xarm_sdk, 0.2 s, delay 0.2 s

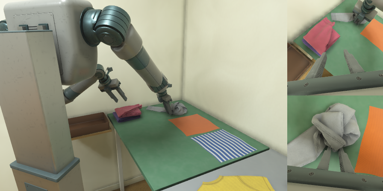R 775 -275 797, 26 -22 -94, -66 -76 -1, 25. L 482 -24 981, 54 -21 -82, 0 -97 25, 58. Base. Camera -560 -602 1414, 88 35 -33, 36 -93 -3
right.set_servo_cartesian([774.6, -274.6, 797.2, -179.6, -19.9, -41.1])
right.set_gripper_position(165)
left.set_servo_cartesian([481.8, -23.9, 980.7, 163.0, -31.3, 9.1])
left.set_gripper_position(388)
base.move(0.0, 0.0, 0.0)

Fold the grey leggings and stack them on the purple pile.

right.set_servo_cartesian([775.1, -274.7, 796.3, -179.7, -19.8, -41.1])
right.set_gripper_position(132)
left.set_servo_cartesian([481.9, -23.9, 980.6, 163.0, -31.3, 9.1])
